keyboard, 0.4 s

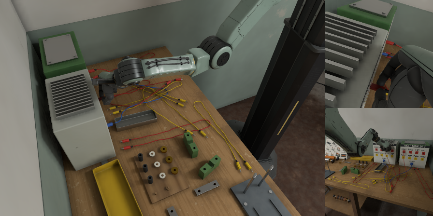R -239 664 647, -35 93 -12, -34 -1 94, 0, tips 19 44 128, 25 68 131, 8 54 75, -13 52 67. Base. Camera 827, 0 74 67, 100 1 0

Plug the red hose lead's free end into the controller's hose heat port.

> d3 r4 w1 thumb -5 -18 10 index -3 19 12 middle 0 -1 1 ring 0 1 1
